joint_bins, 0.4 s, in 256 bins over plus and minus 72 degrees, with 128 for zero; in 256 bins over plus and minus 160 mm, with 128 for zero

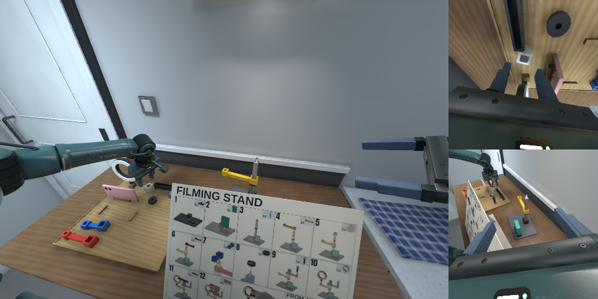R joints 29 45 11 126 -83 82 -26, 417 -207 350, 47 80 -37, 88 -42 21, 110. L joints 91 61 -107 85 -108 78 -77, 511 459 76, 10 33 -94, -96 27 -1, 46. Torso joints 491. Base. Camera 117 20 531, 83 19 -53, 22 -97 0

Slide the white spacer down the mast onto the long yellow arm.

128 128 128 128 128 128 128 255 126 127 128 127 127 125 128 106 128 128 128 128
